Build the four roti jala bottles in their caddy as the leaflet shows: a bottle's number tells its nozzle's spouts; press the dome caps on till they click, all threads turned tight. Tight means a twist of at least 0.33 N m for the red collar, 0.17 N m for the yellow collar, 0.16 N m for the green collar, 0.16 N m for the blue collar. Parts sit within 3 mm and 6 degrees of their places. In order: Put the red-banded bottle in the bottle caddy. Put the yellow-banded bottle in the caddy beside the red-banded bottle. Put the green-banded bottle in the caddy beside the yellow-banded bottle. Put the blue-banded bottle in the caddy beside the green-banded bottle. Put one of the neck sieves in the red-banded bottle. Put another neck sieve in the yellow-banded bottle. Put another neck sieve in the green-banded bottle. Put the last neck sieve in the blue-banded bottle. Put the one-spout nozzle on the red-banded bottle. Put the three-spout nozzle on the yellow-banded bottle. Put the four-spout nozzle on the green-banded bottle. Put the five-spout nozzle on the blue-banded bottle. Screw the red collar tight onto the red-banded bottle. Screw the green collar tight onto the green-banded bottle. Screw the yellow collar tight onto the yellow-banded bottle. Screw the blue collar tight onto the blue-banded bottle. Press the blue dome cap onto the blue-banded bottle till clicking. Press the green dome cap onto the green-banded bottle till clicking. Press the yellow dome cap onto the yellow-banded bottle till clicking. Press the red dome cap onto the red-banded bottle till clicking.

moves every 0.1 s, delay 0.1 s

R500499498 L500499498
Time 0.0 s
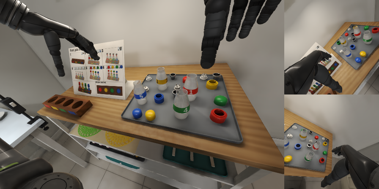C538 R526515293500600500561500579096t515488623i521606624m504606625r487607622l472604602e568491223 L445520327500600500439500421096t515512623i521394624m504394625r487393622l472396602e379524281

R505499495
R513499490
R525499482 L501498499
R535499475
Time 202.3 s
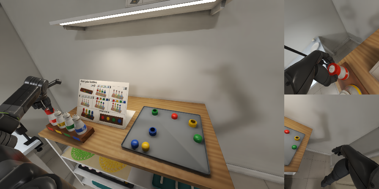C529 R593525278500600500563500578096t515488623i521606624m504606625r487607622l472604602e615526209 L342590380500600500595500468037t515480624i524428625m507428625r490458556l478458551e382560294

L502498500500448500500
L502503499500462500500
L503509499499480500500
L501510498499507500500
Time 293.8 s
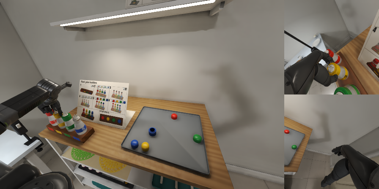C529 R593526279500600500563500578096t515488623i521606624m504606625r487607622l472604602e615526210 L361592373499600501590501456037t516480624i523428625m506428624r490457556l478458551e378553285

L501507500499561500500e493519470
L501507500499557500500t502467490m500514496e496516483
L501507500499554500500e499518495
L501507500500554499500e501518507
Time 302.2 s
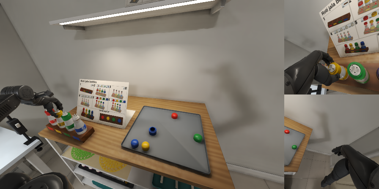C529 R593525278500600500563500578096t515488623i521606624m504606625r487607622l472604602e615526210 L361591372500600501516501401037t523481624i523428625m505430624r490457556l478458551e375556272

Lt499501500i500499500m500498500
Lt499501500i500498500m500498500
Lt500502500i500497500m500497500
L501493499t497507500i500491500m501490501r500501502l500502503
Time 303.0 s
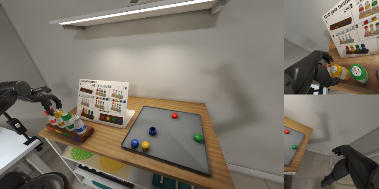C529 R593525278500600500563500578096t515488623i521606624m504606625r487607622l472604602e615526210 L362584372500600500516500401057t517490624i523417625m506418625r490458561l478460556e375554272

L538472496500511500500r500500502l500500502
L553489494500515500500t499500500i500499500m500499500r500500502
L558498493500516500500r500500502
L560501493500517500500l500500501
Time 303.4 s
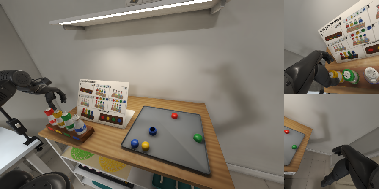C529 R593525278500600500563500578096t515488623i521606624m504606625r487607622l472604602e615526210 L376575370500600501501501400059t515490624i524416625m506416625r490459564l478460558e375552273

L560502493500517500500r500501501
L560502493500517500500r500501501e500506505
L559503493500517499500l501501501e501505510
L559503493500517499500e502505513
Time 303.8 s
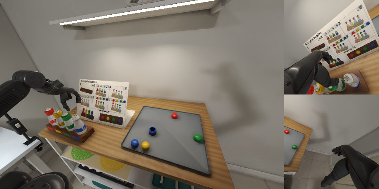C529 R593525278500600500563500578096t515488623i521606624m504606625r487607622l472604602e615526210 L398576368499600501479501402059t515490624i524416625m506416625r490460565l478460559e375553273

L559503492499517500500r500500501
L561502492500517500500
L561502492500517500500
L560502493500517499500
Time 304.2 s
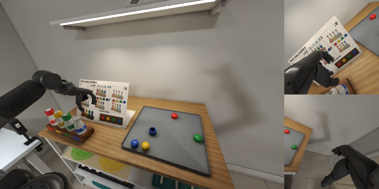C529 R593525278500600500563500578096t515488623i521606624m504606625r487607622l472604602e615526210 L421578366500600501458501409059t515490624i524416625m506416625r490460566l479461560e376554278

L560502493499517499500
L559502493500517499500
L559503492500517500500
L560503492500517500500
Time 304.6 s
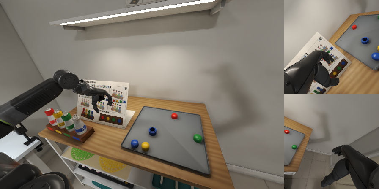C529 R593525278500600500563500578096t515488623i521606624m504606625r487607622l472604602e615526210 L443579363500600500439501421059t515490624i524416625m506416625r490460566l479461560e379554287

L560502492500517500500
L560502493500516500500
L559502492500516500500
L559503492500517499500
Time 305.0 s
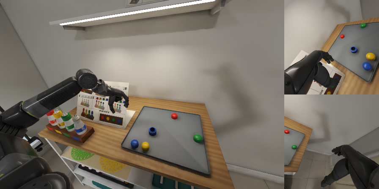C529 R593526278500600500563500578096t515488623i521606624m504606625r487607622l472604602e615526210 L466580361500600500423500436059t515490624i524416625m506416625r490460566l479461560e385555301

L559503492500517499500
L559506492500517499500
L557512492500516500500
L551523493500514500500e531506528
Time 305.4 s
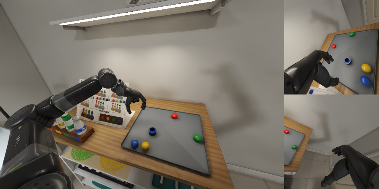C529 R593526278500600500563500578096t515488623i521606624m504606625r487607622l472604602e615526210 L488583358500600500411500455059t515490624i524416625m506416625r490460566l479461560e397558317

L544534494501512500500
L534542494501510499500
L522548496501507499500
L512545497
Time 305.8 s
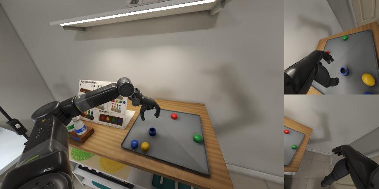C529 R593526279500600500563500578096t515488623i521606624m504606625r487607622l472604602e615526210 L504597356500600500405500469059t515490624i524416625m506416625r490460566l479461560e407561326

L505535498
L501521498500500500500
L499509499
hold
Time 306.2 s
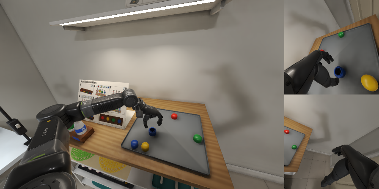C529 R593526279500600500563500578096t515488623i521606624m504606625r487607622l472604602e615526210 L506609356500600500404500471059t515490624i524416625m506416625r490460566l479461560e409565327

L500499499
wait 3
L500498498
L499498497
hold
hold
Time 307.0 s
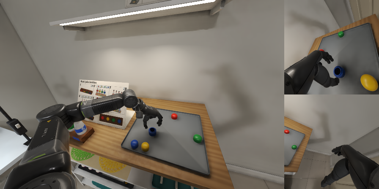C529 R593526279500600500563500578096t515488623i521606624m504606625r487607622l472604602e615526210 L506609356500600500404500471059t515490624i524416625m506416625r490460566l479461560e409565327

hold
L500509499
L500520499
L500529499
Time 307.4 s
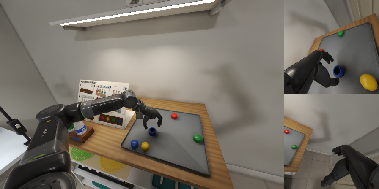C529 R593526279500600500563500578096t515488623i521606624m504606625r487607622l472604602e615526210 L506611356500600500404500471059t515490624i524416625m506416625r490460566l479461560e408565326

L500527499
L500518499
hold
hold
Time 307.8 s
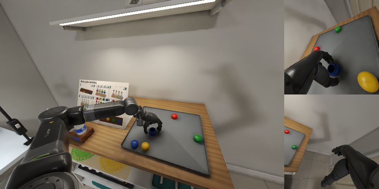C529 R593526279500600500563500578096t515488623i521606624m504606625r487607622l472604602e615526210 L506621356500600500404500471059t515490624i524416625m506416625r490460566l479461560e408567326

Lt500497500i500503500m500503500
Lt500492500i500509500m500508500
Lt500488500i500512500m500512500
Lt500489500i500512500m500512500
Lt500490500i500511500m500512500
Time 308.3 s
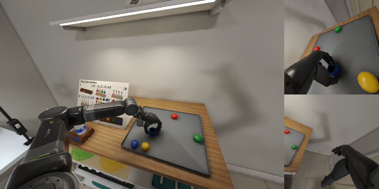C529 R593526279500600500563500578096t515488623i521606624m504606625r487607622l472604602e615526210 L506621356500600500404500471044t515483625i524425625m506424625r490460566l479461560e408567326

Lt501490498i499504499m500504498r500500499l500500499
Lt502476494i498507498m500507496r500500497l500500497
Lt503465489i498512496m500512494l501500497
Lt502469490i498515496m500514495r500500497
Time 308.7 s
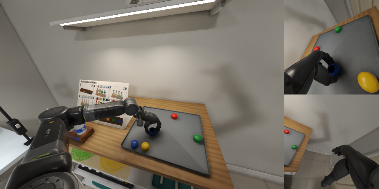C529 R593526279500600500563500578096t515488623i521606624m504606625r487607622l472604602e615526210 L506621356500600500404500471039t515481625i524427626m506427625r490460565l479461558e408567326

Lt502468490i498519495m500518494r500500497l501499497
hold
Lr500500497l500500498
Lr500500497l500500498
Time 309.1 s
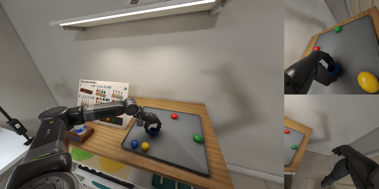C529 R593526279500600500563500578096t515488623i521606624m504606625r487607622l472604602e615526210 L506621356500600500404500471037t515480624i524428625m507427625r490460561l479460555e408567326

hold
L500492499t503467489r500499498l500499498
L500481499
L493468499
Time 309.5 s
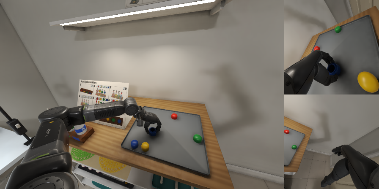C529 R593526279500600500563500578096t515488623i521606624m504606625r487607622l472604602e615526210 L506620356500600500404500471037t515480624i524428625m507427625r490460558l479460552e408567326

L482460499500498500500r500499499l500499499
L466460500500496500500
L453468500500495500500
L444475501500494500500r499499499
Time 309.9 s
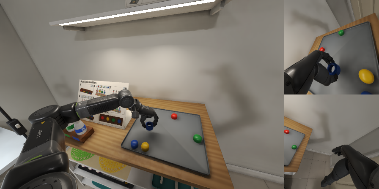C529 R593526279500600500563500578096t515488623i521606624m504606625r487607622l472604602e614526210 L499607356500600500405500469037t515480624i524428625m507427625r490458557l478459551e403563323

L441478500500494500500
L441479501499494500500e467485459
L443479500499494500500e471491459
L442479501500494501500
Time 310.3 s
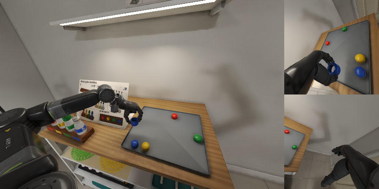C529 R593526279500600500563500578096t515488623i521606624m504606625r487607622l472604602e615526210 L478598357501600501408501461037t515480624i524428625m507427625r490458556l478458551e389556308

L441478501500494501500
L442479501500494501500
L442479501499494500500
L442479501500494500500
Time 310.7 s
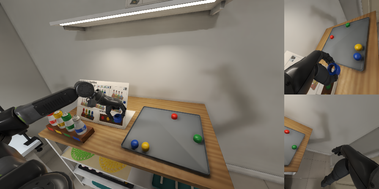C529 R593526279500600500563500578096t515488623i521606624m504606625r487607622l472604602e615526210 L456591357500600500411501454037t515480624i524428625m507427625r490458556l478458551e381553292

L442479502500494500500
L442479502500493501500
L442478502499493501500
L442478501499493501500
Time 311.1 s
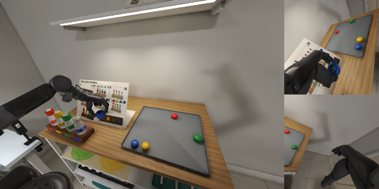C529 R593526279500600500563500578096t515488623i521606624m504606625r487607622l472604602e615526210 L433583358501600501415501447037t515480624i524428625m507427625r490458556l478458551e377552280

L442478501500494500500e497503487
L444482501500494500500
L446488502500494501500
L456498502500495501500
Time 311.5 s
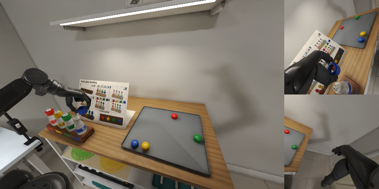C529 R593526279500600500563500578096t515488623i521606624m504606625r487607622l472604602e615526210 L411575358501600500420501440037t515480624i524428625m507427625r490458556l478458551e376552275

L475510501
L492515500
hold
hold
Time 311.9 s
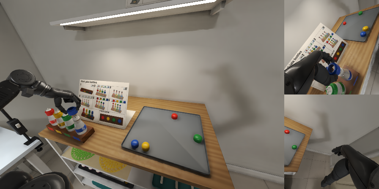C529 R593526278500600500563500578096t515488623i521606624m504606625r487607622l472604602e615526210 L399578358501600500423501437037t515480624i524428625m507427625r490458556l478458551e375553273

L502499499
hold
hold
Lt504467489r500499499
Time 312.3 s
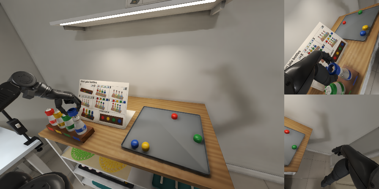C529 R593526278500600500563500578096t515488623i521606624m504606625r487607622l472604602e615526210 L399579358500600500423501437037t515480624i524428625m507427625r490458556l478458551e375553272

hold
L502499501
hold
L502499501
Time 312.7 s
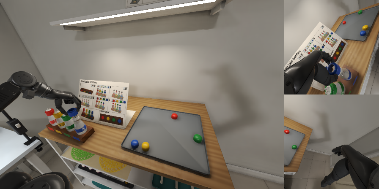C529 R593526278500600500563500578096t515488623i521606624m504606625r487607622l472604602e615526210 L399579358500600501423501436037t516480624i524428625m507427625r490457556l478458551e375553272

hold
hold
L504506502495500506500
L507513504489500513500
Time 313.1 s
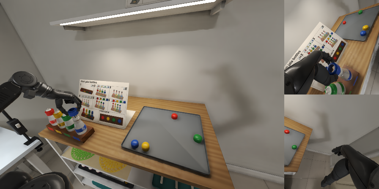C529 R593526278500600500563500578096t515488623i521606624m504606625r487607622l472604602e615526210 L399579359500600500423500436037t516480624i524428625m507427625r490457556l478458551e375553273

L509517506487500516500
L508516505488500515500
L505511503493500509500
L501506500497500504500
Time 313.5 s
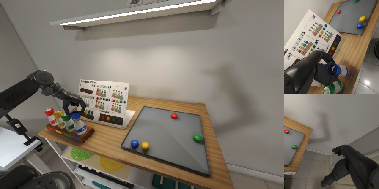C529 R593526278500600500563500578096t515488623i521606624m504606625r487607622l472604602e615526210 L401585360482597484425476438037t516480624i524428625m507427625r490457556l478458551e377549280

L497501497
L495500494
L495499494503500496500
L496500496506500492500
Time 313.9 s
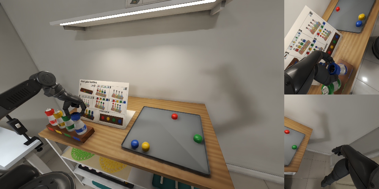C529 R593526278500600500563500578096t515488623i521606624m504606625r487607622l472604602e615526210 L400586359480597484425474439037t516480624i524428625m507427625r490457556l478458551e378548281

L497500496509500489500
L496502496511500487500
L496502495512500485500
L496503495512500485500
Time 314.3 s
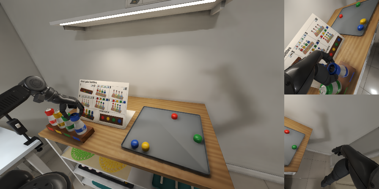C529 R593526278500600500563500578096t515488623i521606624m504606625r487607622l472604602e615526210 L398587358495600496423493437037t516480624i524428625m507427625r490457556l478458551e375551274

L497503496511500486500
L498503498509500489500t502467489
L502502501506500493500
L506500504502500498500
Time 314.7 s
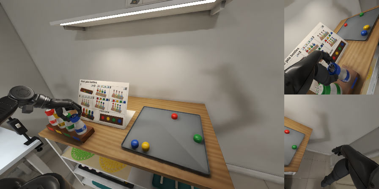C529 R593526279500600500563500578096t515488623i521606624m504606625r487607622l472604602e615526210 L398589358512599509424515437037t516480624i524428625m507427625r490457556l478458551e374559266

L507500505497500503500
L506500504494500508500
L505501502492500510500
L504502501493500510500
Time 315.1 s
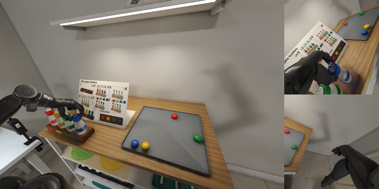C529 R593526278500600500563500578096t515488623i521606624m504606625r487607622l472604602e615526210 L399589359507600506423509437037t516480624i524428625m507427625r490457556l478458551e374558268

L502503500495500507500
L500504499
L499502499
L500501499
